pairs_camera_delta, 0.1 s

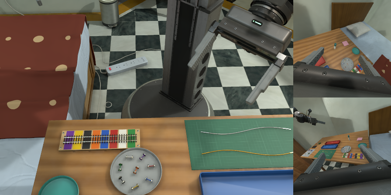R -248 -296 779, 43 81 -40, -90 39 -19, 110. L 132 -32 483, -57 82 5, -73 -53 43, 110. Camera 1514, 0 -64 -76

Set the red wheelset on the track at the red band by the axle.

R: position x=+0 y=-5 z=-7 | L: position x=+0 y=-1 z=-1 rotation rx=+0.0 ry=+0.1 rz=+0.0
